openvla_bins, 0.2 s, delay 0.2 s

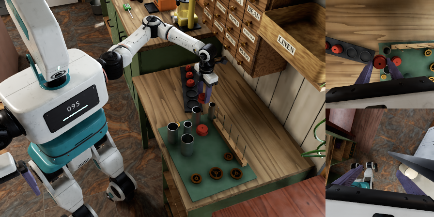R -411 255 780, 2 69 73, -84 40 -36, 128. L 199 -58 1407, 3 69 72, 45 64 -63, 51. Base. Camera 1128, -2 -69 -72

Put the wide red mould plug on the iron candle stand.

128 128 128 128 128 128 255 119 108 158 128 128 127 89 128 128 128
